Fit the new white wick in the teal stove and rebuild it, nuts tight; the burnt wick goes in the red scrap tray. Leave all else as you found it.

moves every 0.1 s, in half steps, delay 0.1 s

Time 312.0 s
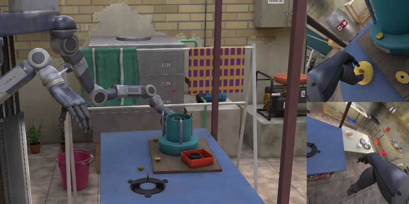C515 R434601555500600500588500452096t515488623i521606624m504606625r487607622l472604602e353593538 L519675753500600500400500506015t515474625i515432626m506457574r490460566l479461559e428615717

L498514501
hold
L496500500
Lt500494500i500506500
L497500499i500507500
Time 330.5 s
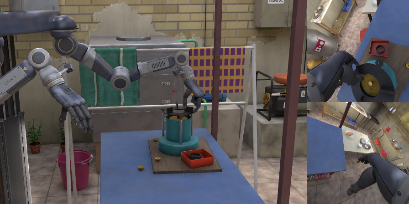C515 R434601555500600500588500452096t515488623i521606624m504606625r487607622l472604602e353593538 L541628697475596512414472542018t516476625i515431625m507455563r490457556l478458550e459594710

hold
hold
hold
L496498498501502502500
L496500498
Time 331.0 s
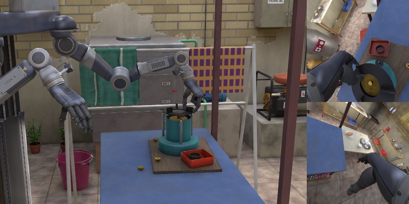C515 R434601555500600500588500452096t515488623i521606624m504606625r487607622l472604602e353593538 L540627697475596512414472542018t516476625i515431625m507455563r490457556l478458550e458594710

L496500498500504504500
L494502499
L497504499
L497508499
L497510499
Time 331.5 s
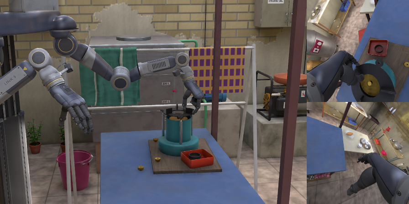C515 R434601555500600500588500452096t515488623i521606624m504606625r487607622l472604602e353593538 L540629697474596513415471544018t516476625i515431625m507455563r490457556l478458550e459593710

L496510500
L496510500
L497508499
hold
hold
